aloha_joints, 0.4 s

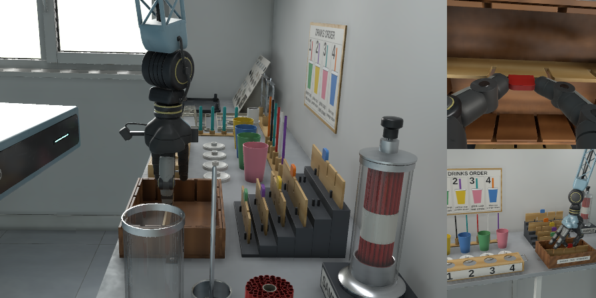R joints -48 32 6 136 -8 11 -37, 315 364 933, -1 4 -100, -15 99 4, 26, tips 0 -26 175, 30 106 172, 0 24 177, -30 106 172. Torso joints 612. Camera 531 -607 1323, -9 96 -28, 99 11 3
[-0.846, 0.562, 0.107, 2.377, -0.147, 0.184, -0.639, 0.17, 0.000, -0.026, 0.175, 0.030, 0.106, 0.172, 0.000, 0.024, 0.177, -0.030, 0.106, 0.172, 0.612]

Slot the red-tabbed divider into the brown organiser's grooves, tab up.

[-0.848, 0.564, 0.106, 2.378, -0.147, 0.182, -0.637, 0.19, 0.000, -0.028, 0.176, 0.030, 0.105, 0.173, 0.000, 0.025, 0.177, -0.030, 0.105, 0.173, 0.612]
